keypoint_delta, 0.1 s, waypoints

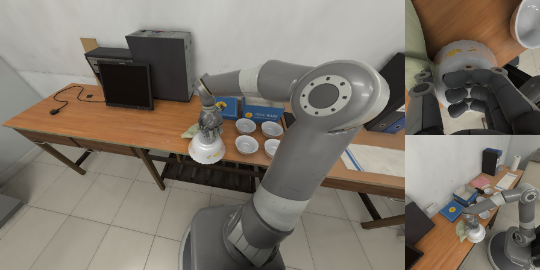R 50 545 469, 12 99 -12, 65 -17 -74, 48, tips 0 -99 173, 30 -27 114, 0 -28 117, -30 -26 115. Base. Head -5 48. Camera 1362, 0 74 67, 100 0 0

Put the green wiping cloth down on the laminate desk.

R483506496501501486527499538t500507504i500500500m500506508r500500501 B500500500 E502499
